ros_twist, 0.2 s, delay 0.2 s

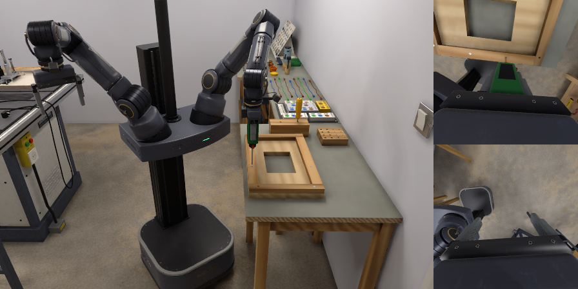R 204 -485 401, 0 0 -100, 0 -100 0, 110. L 413 130 198, 1 1 -100, 83 -56 0, 42. Base. Camera 1305 -619 810, -73 47 -49, 56 83 -2

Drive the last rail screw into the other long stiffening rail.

right_twist: {linear: {x: 0.000, y: 0.000, z: 0.000}, angular: {x: 0.00, y: 0.00, z: 0.00}}
right_gripper: {position: 0.110}
left_twist: {linear: {x: 0.001, y: 0.001, z: -0.003}, angular: {x: 0.00, y: 0.00, z: 0.00}}
left_gripper: {position: 0.032}
cmd_vel: {linear: {x: 0.000, y: 0.000}, angular: {z: 0.00}}
